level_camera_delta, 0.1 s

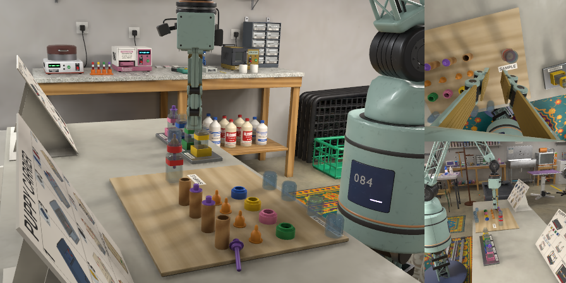R -36 232 1059, 0 100 2, -3 -2 100, 30. Base. Camera 418, 1 26 96, 100 -3 0

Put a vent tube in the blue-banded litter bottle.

R497507443497486500500 B500500500
